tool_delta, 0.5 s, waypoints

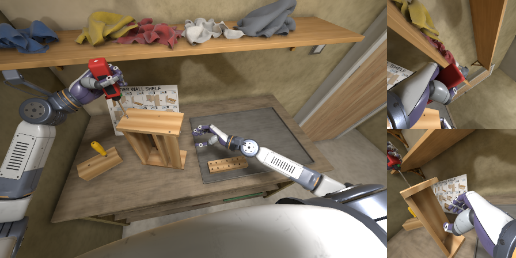R 13 514 348, -90 41 -10, -22 -26 94, 38, tips 15 20 125, 21 73 125, 4 73 125, -13 75 122, -28 76 109. L -217 223 372, 99 -11 0, 2 12 -99, 0, tips 19 -40 119, 21 -53 120, 6 -43 118, -11 -42 111, -27 -61 110. Base. Head -14 52. Camera 737, 0 79 62, 100 0 0

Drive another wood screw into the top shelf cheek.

R487461528477521527499t500500500i500500500m500500500r500500500l500500500 L487499497500502497500t501461475i499519492m500502499r500502499l505504499 B500500500 E501500
